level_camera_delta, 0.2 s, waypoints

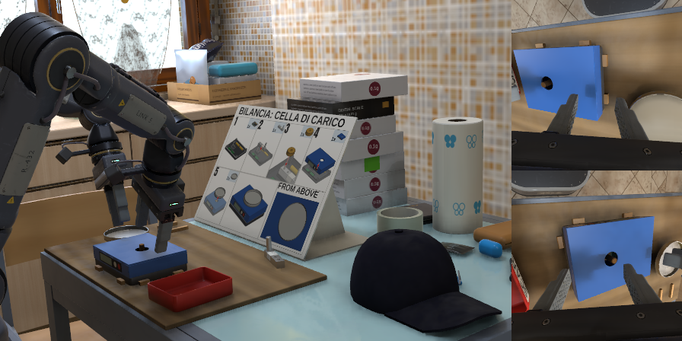R -212 371 1294, -25 90 36, -52 -43 73, 68. L -293 376 1430, 19 93 -32, -41 37 83, 48. Base. Camera 465, -1 20 98, 100 5 0

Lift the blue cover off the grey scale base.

R500500500500500500500 L503499479489487496500 B500500500
